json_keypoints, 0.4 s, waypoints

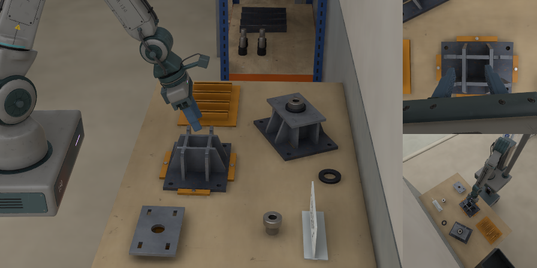R 481 132 135, 38 1 -92, 2 -100 -1, 50. Base. Camera 563 -1231 935, -5 85 -53, 100 3 -4
{"arm": {"points": [434.7, 130.6, 245.7, 480.1, 167.5, 135.1, 481.7, 97.1, 134.7]}, "base": [0.0, 0.0, 0.000]}

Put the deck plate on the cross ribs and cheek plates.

{"arm": {"points": [423.7, 46.4, 253.9, 448.7, 99.9, 141.6, 480.3, 23.8, 142.6]}}
